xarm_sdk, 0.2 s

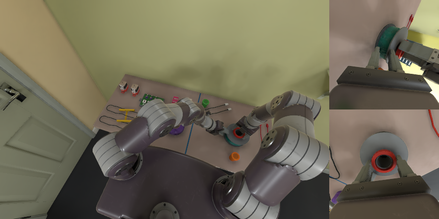R 447 -313 74, -1 0 -100, -54 -84 1, 66. L 435 -234 45, 14 -79 -60, 10 -59 80, 27. Base. Camera 5 19 896, 48 15 -86, 30 -95 0
right.set_servo_cartesian([447.2, -313.4, 74.2, 179.6, 0.4, -32.6])
right.set_gripper_position(596)
left.set_servo_cartesian([434.7, -234.5, 45.2, 127.0, -0.1, 9.9])
left.set_gripper_position(248)
base.move(0.0, 0.0, 0.0)

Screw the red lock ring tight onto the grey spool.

right.set_servo_cartesian([447.8, -313.3, 73.5, 179.6, 0.5, -35.6])
right.set_gripper_position(486)
left.set_servo_cartesian([433.4, -234.0, 39.7, 128.1, 0.0, 10.1])
left.set_gripper_position(234)
base.move(-0.2, 0.1, 0.0)
